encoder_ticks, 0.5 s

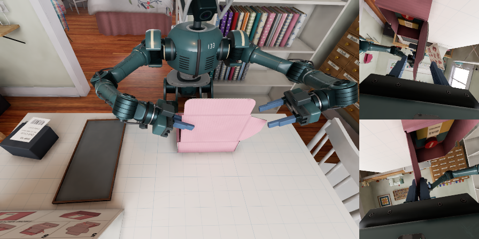R joints 81 40 -63 77 131 -71 -55, 544 -82 174, -1 90 -43, -100 0 3, 7. L joints 87 47 -67 70 140 -80 -62, 547 167 210, 0 -91 -42, 100 0 -1, 60. Torso joints 267. Base. Camera 892 -151 584, -67 7 -74, 7 100 3
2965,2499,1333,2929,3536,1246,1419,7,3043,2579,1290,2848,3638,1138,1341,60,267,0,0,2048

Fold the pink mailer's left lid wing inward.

2965,2500,1333,2931,3536,1249,1421,0,3033,2583,1263,2802,3598,1227,1351,60,267,0,0,2048
